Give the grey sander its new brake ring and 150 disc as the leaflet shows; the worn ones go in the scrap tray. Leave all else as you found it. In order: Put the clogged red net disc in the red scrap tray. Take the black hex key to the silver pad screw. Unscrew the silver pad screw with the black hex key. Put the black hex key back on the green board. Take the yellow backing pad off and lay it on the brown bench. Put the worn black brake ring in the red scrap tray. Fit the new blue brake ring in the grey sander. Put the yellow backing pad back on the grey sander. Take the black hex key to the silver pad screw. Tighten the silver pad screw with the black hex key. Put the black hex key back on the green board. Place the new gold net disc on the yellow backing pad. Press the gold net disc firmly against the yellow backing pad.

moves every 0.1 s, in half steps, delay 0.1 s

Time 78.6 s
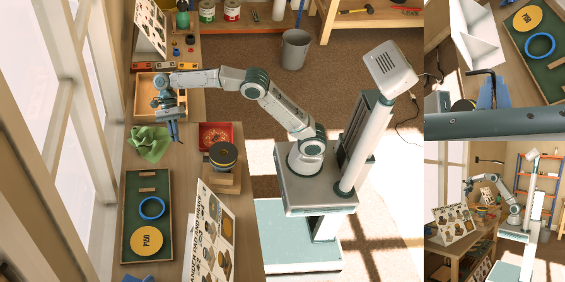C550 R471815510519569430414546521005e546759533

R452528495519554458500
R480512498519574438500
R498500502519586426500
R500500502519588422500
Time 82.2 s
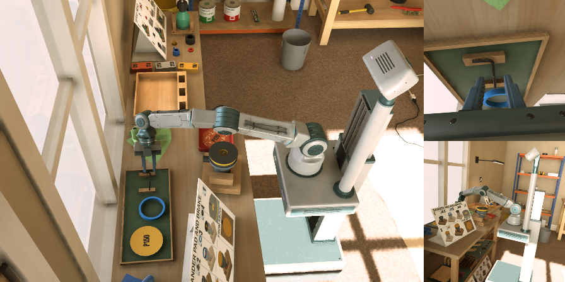C550 R443871513504587450600500508030e523794521

R530468503500506500524e523448476
R560436507498512502500
R586418508498518504500
R595432511496522502500
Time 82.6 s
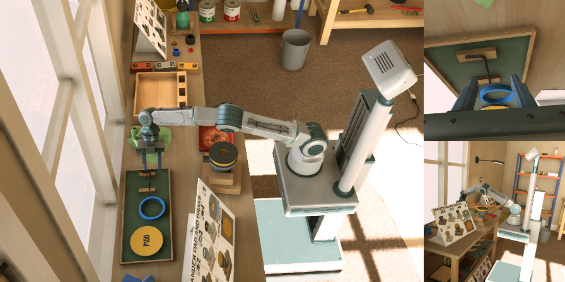C550 R449865514502586450600500504054e527784517

R601442512496524500500
R603442512496524500500
R603442512494522499500e591408492
R601442512494522501500
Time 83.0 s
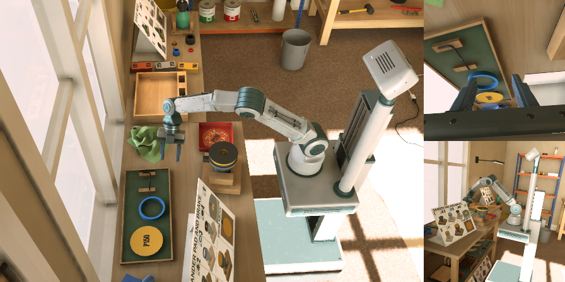C550 R468852516492585448599502488054e544761514

R601444512494522501500
R603444512492524499500
R603446512492524499500
R603450512492522499500
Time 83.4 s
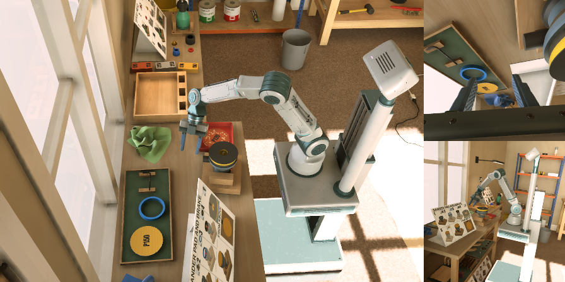C550 R489840519482582446596502472054e565744516

R600464509492518499500
R587482510492514499500
R556494506
hold
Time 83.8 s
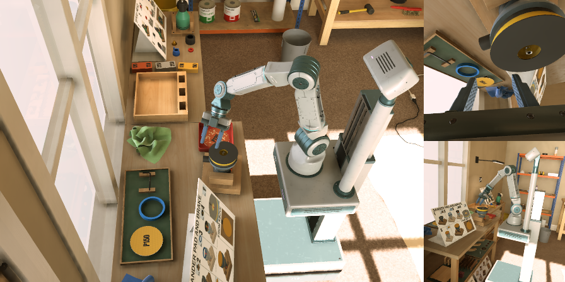C550 R508832521474579444591500459054e588734523

hold
hold
R500520504500500500500
R499538506
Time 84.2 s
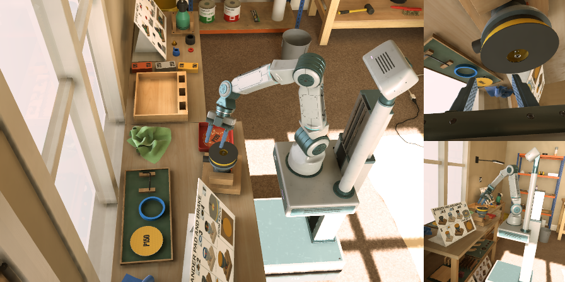C550 R511832521474579444591500458054e591733524

R497542506
R498528502
R500518500
R500514500
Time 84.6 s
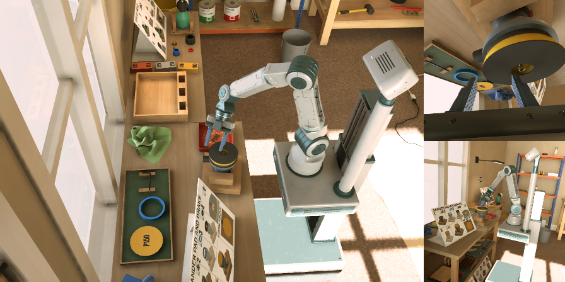C550 R511839522474579444591500458054e585735523

R500514502
R500512502
R500508500
hold
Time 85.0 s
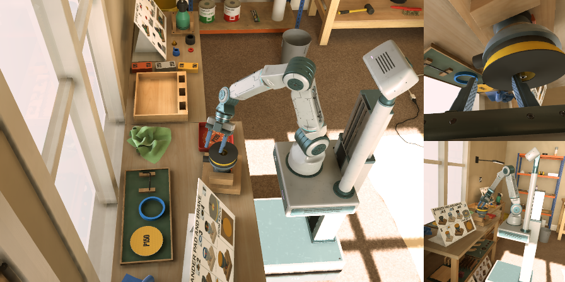C550 R511842522474579444591500458054e582736522

hold
hold
R504504496500500500494
R509504495500500500460
R507504495502500500460
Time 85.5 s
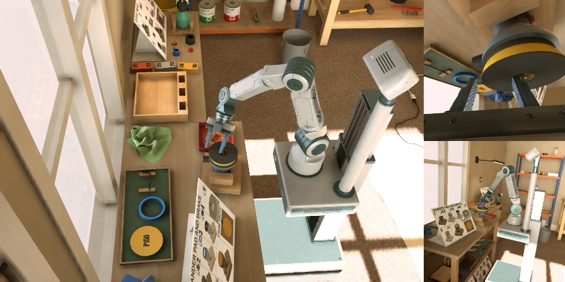C550 R511842522474579444591499458052e582736522

R500504498502502500490
R500504498500502500490
R500502498500500500490
R498498498
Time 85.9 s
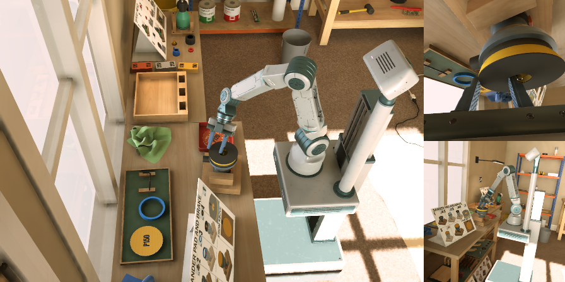C550 R512842522474579444590500457044e583735522

R498492498
R500490498
R500488500
R500490500
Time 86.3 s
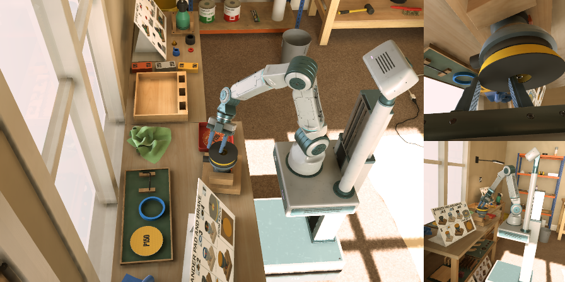C550 R512841522474579444591500458044e584735522

R500492500
R500494500
hold
hold
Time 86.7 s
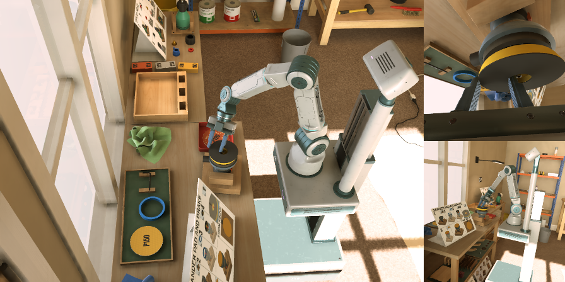C550 R512840522474579444591500458044e586735523

hold
R500494500
R500488500
R500478500
R500472500
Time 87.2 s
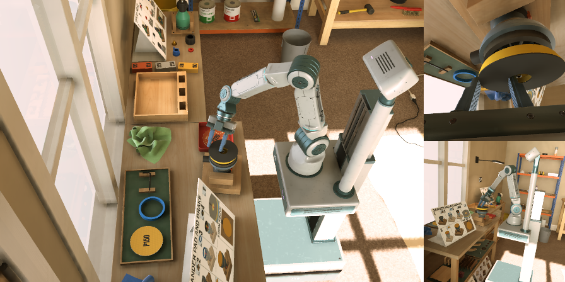C550 R512839522474579444591500458044e587734523

R500478500
hold
hold
hold
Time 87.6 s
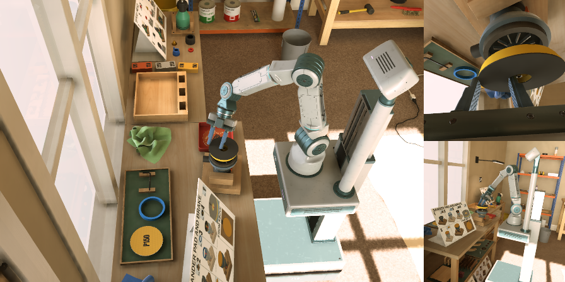C550 R512835522474579444591500458044e590733524

R479468508500504500500
R452442515500508500500
R419448523502512500500e462510482
R398478528502514500500
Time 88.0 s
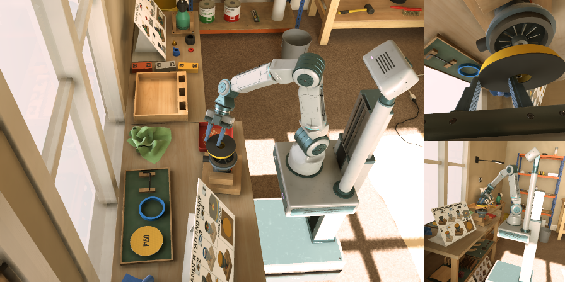C550 R508829523473579445589500455044e590733524

R386498531500514500500
R387502537500516500500
R390502544500516500500
R392502548500516502500
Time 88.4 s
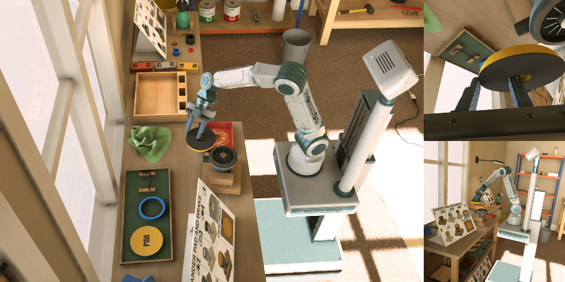C550 R486827529468580448585500447044e573739519

R397506557500516502500
R412516562500518502500
R455546557500518502500
R500576548500516502500e471524511
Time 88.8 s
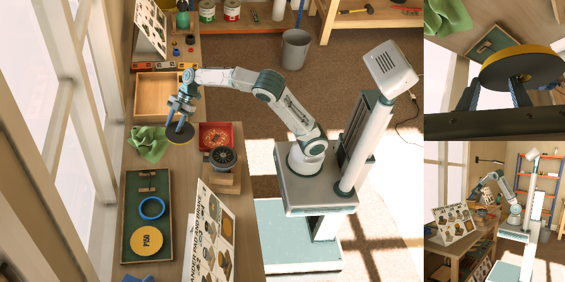C550 R468828538464580452580500439044e556749521

R531596532500516504500e481516506
R534604520500516502500
R525610511498516502500
R513612508498514500500
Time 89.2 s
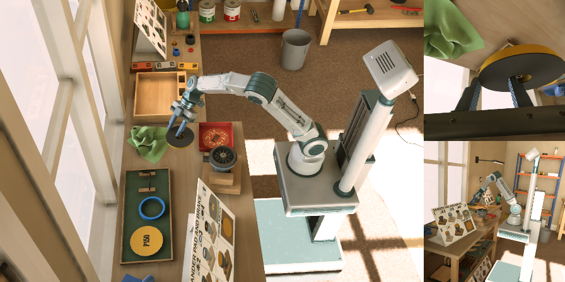C550 R468846547456578456571501430044e551754522

R506614503498512500500
R502610502500510500500e449552506
R502586500e457546503
R500558500e471534503
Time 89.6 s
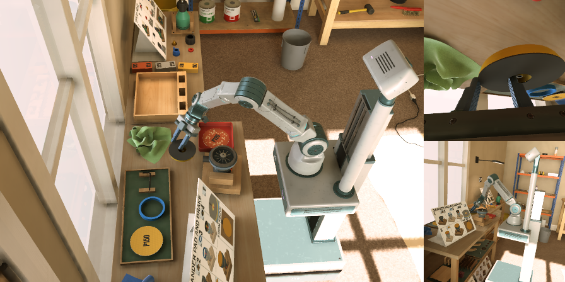C550 R470869548452578459564500424044e542762525

R500534500e483522504
R500524500
R500516500
R502512500
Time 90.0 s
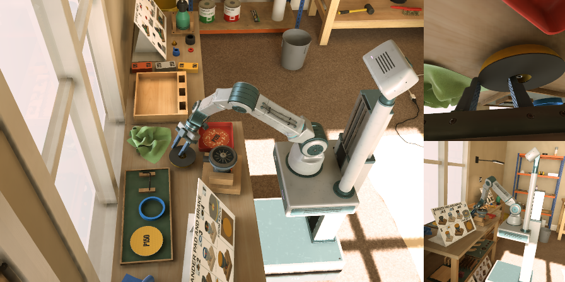C550 R470879548452578460564500423044e537768525

R502508500
hold
hold
R500502502
R500504502
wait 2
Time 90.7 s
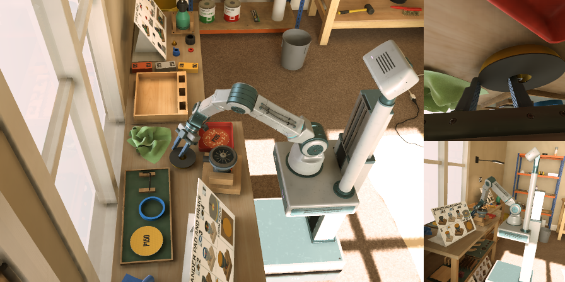C550 R470881548452578460564500423044e536769526

R500504500502500502514
R500502500502500502508
R498500502
R498498504500500500500
R498488504
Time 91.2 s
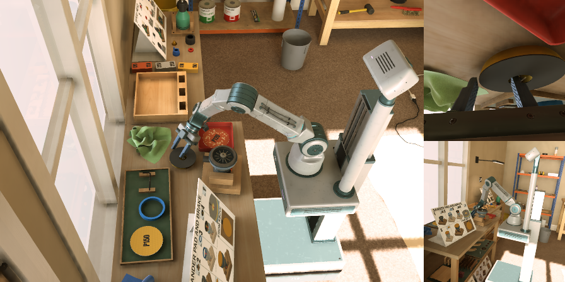C550 R470881548451578460564500423051e536769526

R498474502
R500450498
R500436498
R500450500
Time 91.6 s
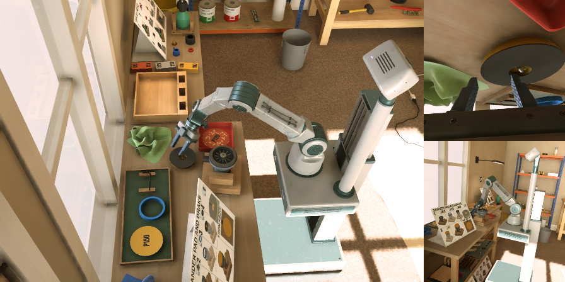C550 R470876548451578460564500423052e539766526

R500480500
hold
hold
R506462497506494499473e520478482
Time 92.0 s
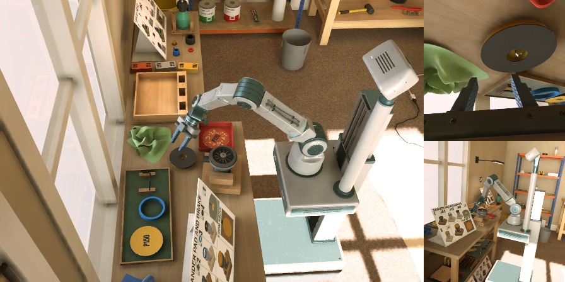C550 R470869548451578460564500423052e542762525

R511426493514488498500e544458471
R515406492523480497500e554448466
R517416494527476493500e552456468
R517420494529472491500e548462467
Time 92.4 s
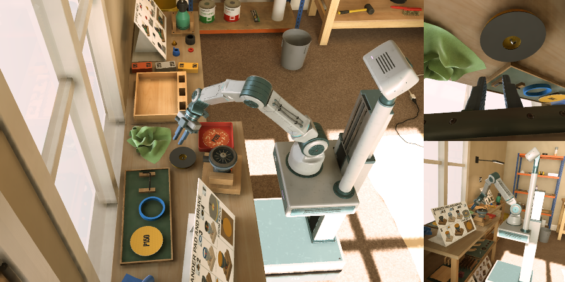C550 R472858547455582463570506428025e549755520

R519422490527472491500e548468469
R526424485525470491500e548470471
R535432480525470489500
R546442469525470489500
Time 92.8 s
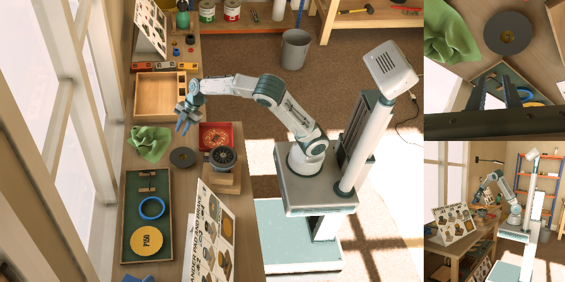C550 R476841545467590472583514446025e559748514

R555456460523470489500
R562472455522468486500
R566486451522468486500
R568496448520468484500
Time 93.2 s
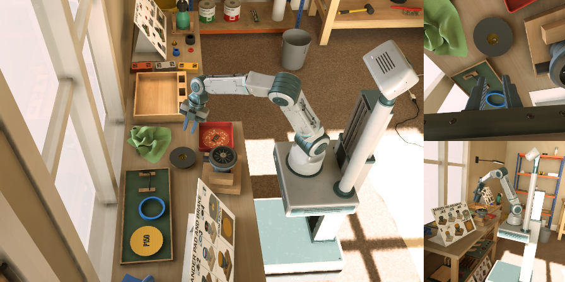C550 R486832538479596482593515467025e571742509

R570502448520466484500
R570508450518466484500
R570516448516468484500
R566532449514472485500e532494484
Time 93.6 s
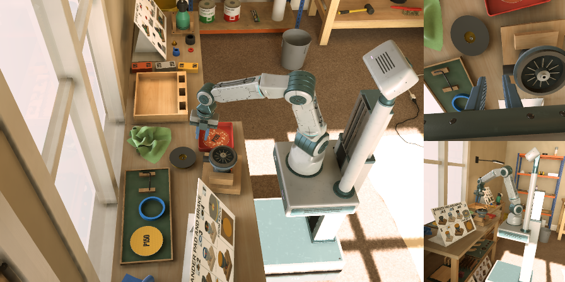C550 R498831529490599492599509489025e583737507

R558546454510478487500
R538536470505488493500
R515514490502496496500
hold
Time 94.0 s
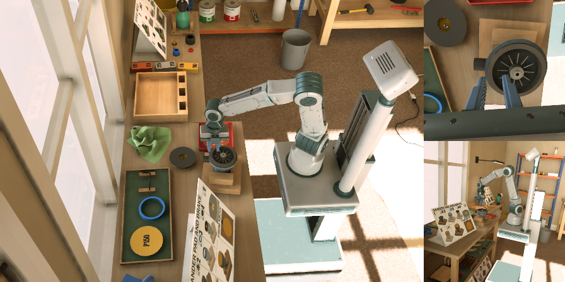C550 R511838519500600500600500507025e588737505

hold
R488522497
R478542495
R480544496
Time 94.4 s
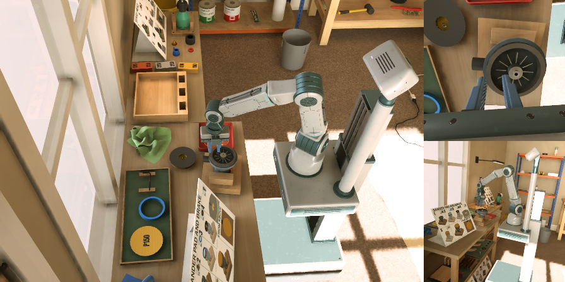C550 R511840518500600500600500508025e586737503

R492528497
R502518500
R500518500
hold
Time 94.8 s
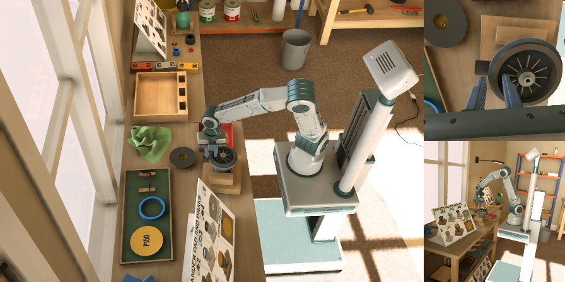C550 R509847518500600500600500508025e581740500

R500504500
hold
R500500502500500500476
hold
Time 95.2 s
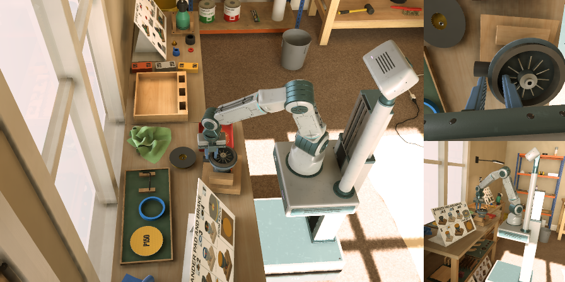C550 R509848518500600500600500508025e580741499

hold
R500500500
R500482500
R500450500
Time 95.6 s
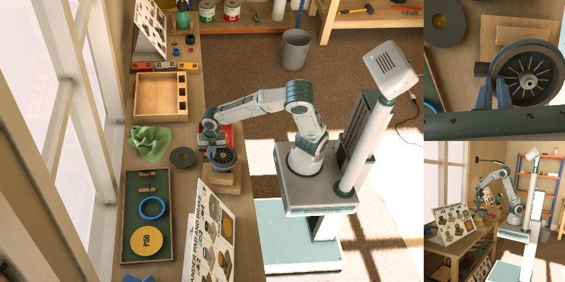C550 R509848518500600500600500508007e580741499

R500442500
R502464500
hold
hold
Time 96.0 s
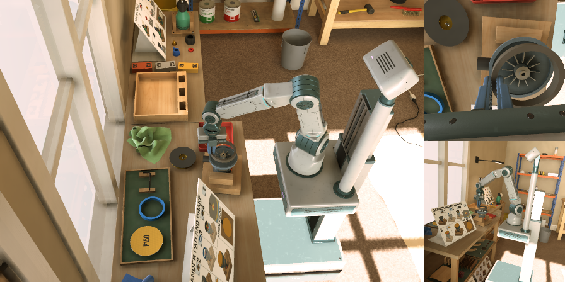C550 R509840518500600500600500508007e585738502

hold
R499456508
R498410518
R497384530
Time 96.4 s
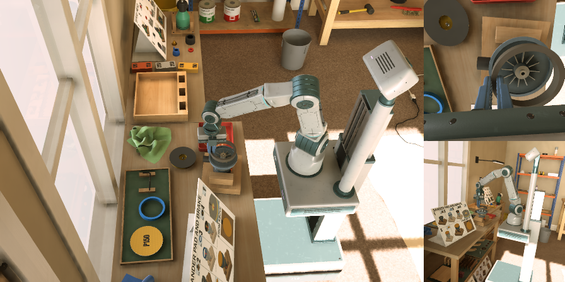C550 R509837518500600500600499508007e586737503

R496390536500498500500
R492402551
R494416572500498500500
R491442594
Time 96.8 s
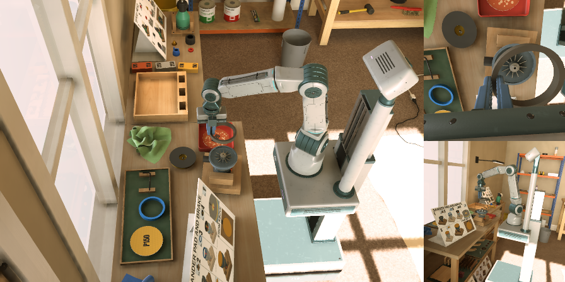C550 R508815525500600500600500509007e593734513

R488466605e466508498
R487492611500498498500
R487512609
R488540601500498500500
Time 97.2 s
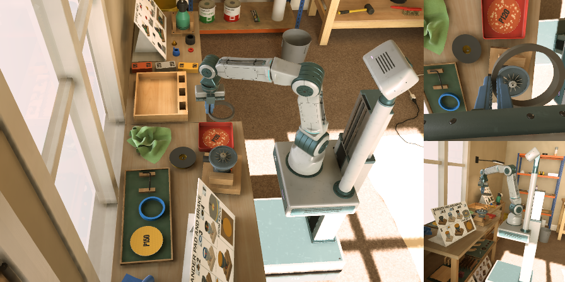C550 R506806543500600500600500509007e587735514

R490564589
R492588568502498502500
R495602548
R497608530502498500500
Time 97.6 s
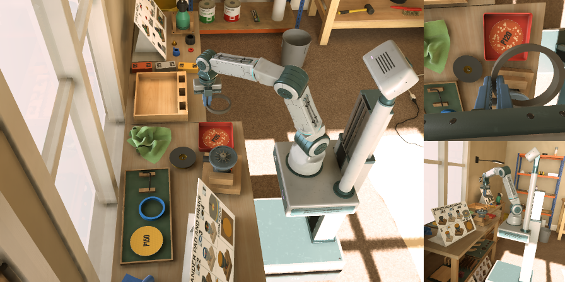C550 R503819564500600499599500511007e574740515

R497612522
R498614516500498500500e441534501
R498614514e441536503
R499614512500498502500e443540507
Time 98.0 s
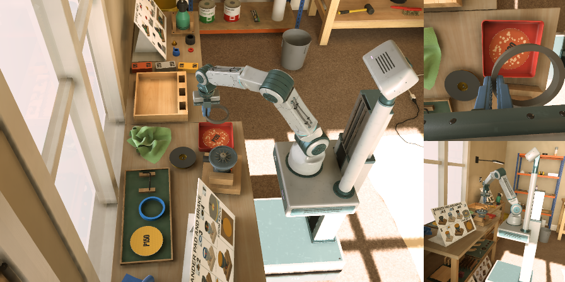C550 R503842570501600500599499512007e562746516

R499606512
R501568508
R500524504502500500500
R500500500
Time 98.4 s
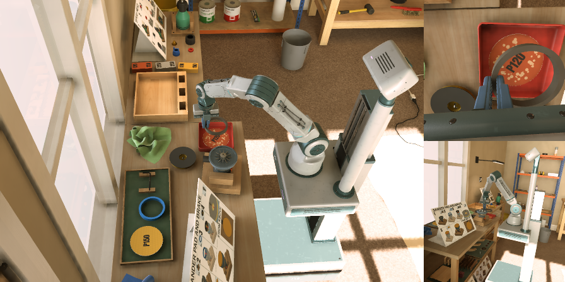C550 R503862572500600499599500513007e552753518

hold
R500504500
R502528498
R502558496
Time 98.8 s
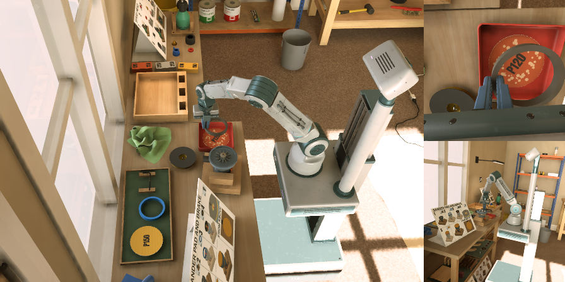C550 R503862572500600500599500513007e552753518

R502576496
R502574498
R502556498
R502536498500500500514
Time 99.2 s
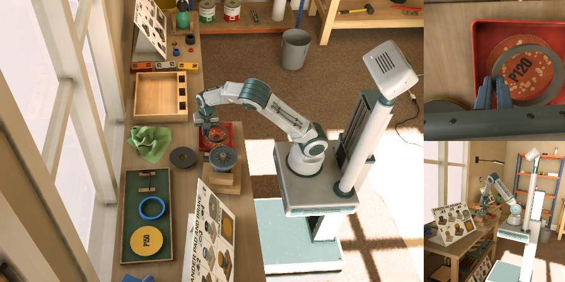C550 R503876572500600500599500513007e546759520

R502516498500500500513
R502506500
hold
R500492502
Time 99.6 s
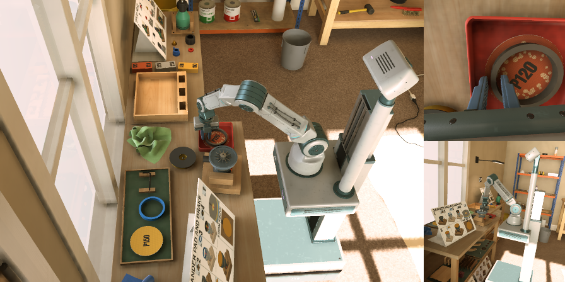C550 R503881571500600500599500513020e543761521

R500454500
R500418500
R500432498
R500472498
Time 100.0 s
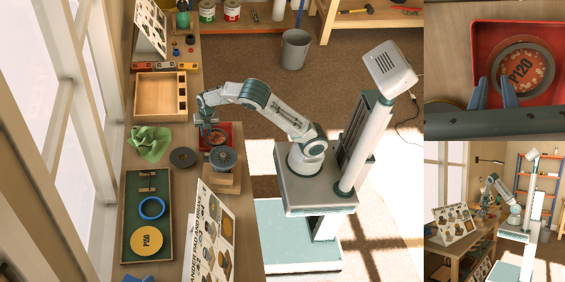C550 R503872572500600500599500513020e547757519

hold
hold
R480480465500492500504
R460462429500484500500
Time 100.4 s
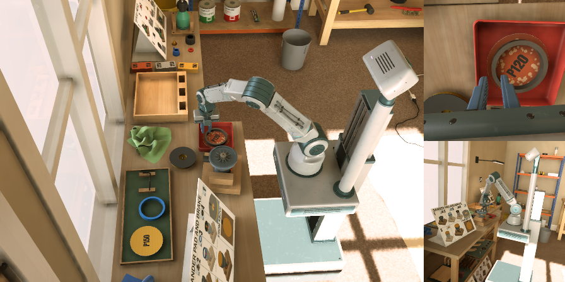C550 R503869571500600500599500513020e549755519

R445460403500474500500e518492448
R445474401500470500500e510500451
R441486403500468500500
R441492401500468500500
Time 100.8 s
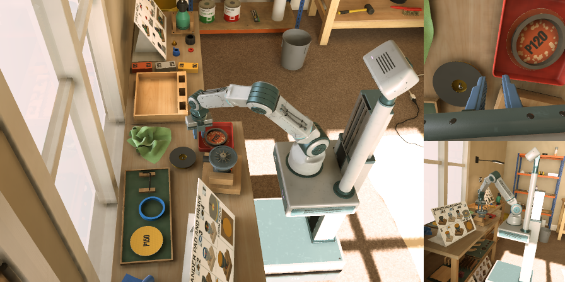C550 R494862555500600500596500528024e552754510

R443496399500468500500
R441498399500468500500
R441498399500466500500
R441500399498466500500
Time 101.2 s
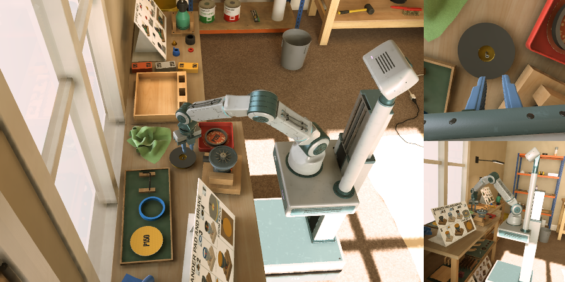C550 R484861536500600501589500547024e552757502

R441500399498468502500
R441502401500468502500e480536465
R441504399500466500500e476544463
R441508399500466500500
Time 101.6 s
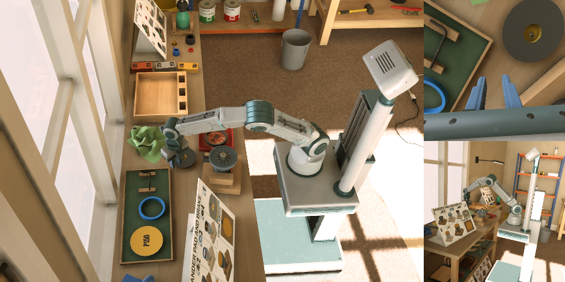C550 R470861513500600500573500568024e548763496

R441514401500468500500
R443520403500468502500
R447536405500472502500
R451548416498480500500
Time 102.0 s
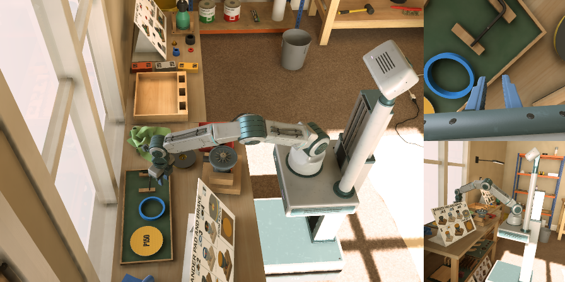C550 R459864493500600501556499583024e542774490

R470538448498490500500
R488516483
R500498500
R500498502500500502500
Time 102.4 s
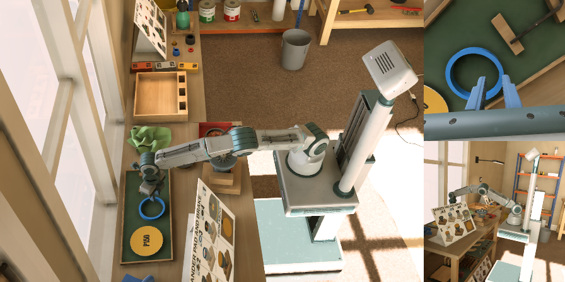C550 R452871481501600500547500588024e536785487

hold
R502502502
R509520509
R516542516
